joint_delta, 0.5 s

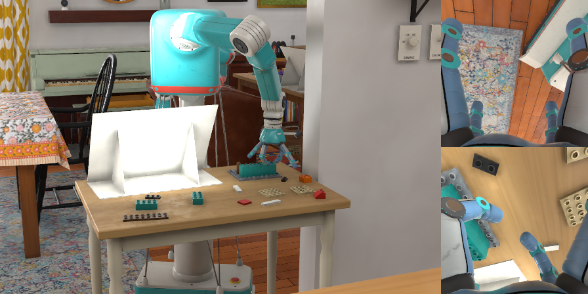R joints 75 67 -120 117 -116 44 23, 318 -340 808, -1 -1 -100, -61 -79 2, 30, tips 0 -25 111, 96 0 108, 0 18 111, -97 0 108. L joints -38 7 2 47 65 -13 96, -131 349 476, 7 -3 -100, 97 -22 8, 126, tips 0 73 123, 73 0 123, 0 -73 123, -73 0 123. Torso joints 514. Base. Camera 338 -2334 1339, -9 97 -23, 100 10 0

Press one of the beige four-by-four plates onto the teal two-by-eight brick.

R491541476453538450459490t500508500i499500501m500497499r500500500 L501500499498503501497500 B500500500
